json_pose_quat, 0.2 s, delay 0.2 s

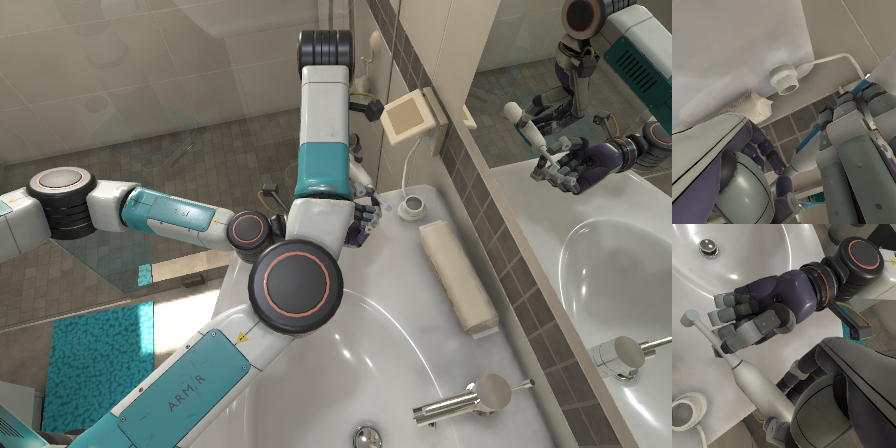R 657 -198 1031, 45 -31 -83, -79 30 -54, 23, tips 14 28 122, 22 66 123, 4 66 123, -12 63 120, -28 62 108. L 620 -272 1059, 65 -47 60, -27 59 76, 0, tips 17 -39 104, 19 -55 103, 7 -33 71, -8 -29 64, -17 -31 57. Camera 262 -409 1633, 41 25 -88, 51 -86 -1
{"right": {"position": [0.657, -0.198, 1.031], "rotation": [0.109, -0.528, 0.799, -0.267], "gripper": 0.023, "thumb": [0.014, 0.028, 0.122], "index": [0.022, 0.066, 0.123], "middle": [0.004, 0.066, 0.123], "ring": [-0.012, 0.063, 0.120], "little": [-0.028, 0.062, 0.108]}, "left": {"position": [0.620, -0.272, 1.059], "rotation": [0.852, 0.361, 0.266, 0.272], "gripper": 0.000, "thumb": [0.017, -0.039, 0.104], "index": [0.019, -0.055, 0.103], "middle": [0.007, -0.033, 0.071], "ring": [-0.008, -0.029, 0.064], "little": [-0.017, -0.031, 0.057]}}

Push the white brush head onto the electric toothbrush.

{"right": {"position": [0.650, -0.207, 1.035], "rotation": [0.108, -0.527, 0.800, -0.267], "gripper": 0.008, "thumb": [0.018, 0.055, 0.111], "index": [0.021, 0.050, 0.119], "middle": [0.004, 0.056, 0.120], "ring": [-0.012, 0.059, 0.119], "little": [-0.028, 0.061, 0.108]}, "left": {"position": [0.621, -0.269, 1.059], "rotation": [0.860, 0.351, 0.279, 0.243], "thumb": [0.020, -0.053, 0.095], "index": [0.023, -0.042, 0.094], "middle": [0.007, -0.033, 0.070], "ring": [-0.008, -0.029, 0.063], "little": [-0.016, -0.031, 0.058]}}
